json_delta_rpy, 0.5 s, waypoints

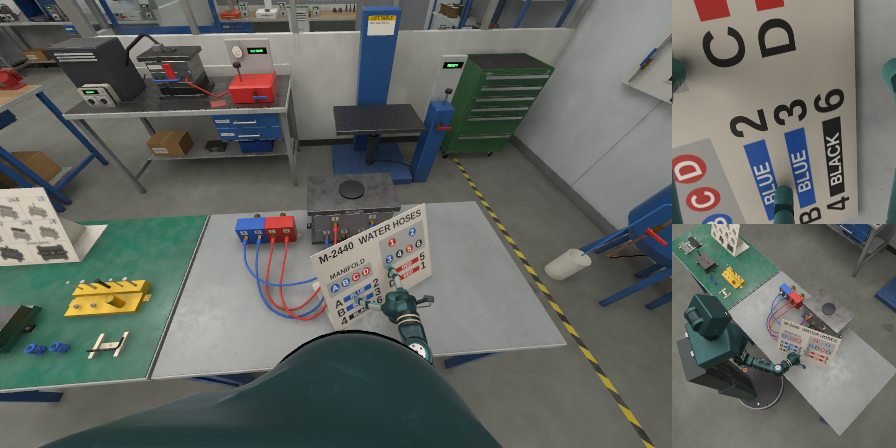R 417 -67 87, 58 38 -72, -81 14 -57, 148, tips 0 -84 153, 73 42 153, -73 42 152. Base. Camera 103 16 800, 61 14 -78, 22 -98 0

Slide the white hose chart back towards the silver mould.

{"arm": {"position": {"x": 1.5, "y": 25.8, "z": -0.2}, "rotation": {"roll": -0.3, "pitch": 0.2, "yaw": -2.3}, "thumb": {"thumb_x": 0.0, "thumb_y": 1.1, "thumb_z": 0.5}, "index": {"index_x": -0.2, "index_y": 0.2, "index_z": 0.1}, "middle": {"middle_x": 0.0, "middle_y": -0.2, "middle_z": 0.3}}}
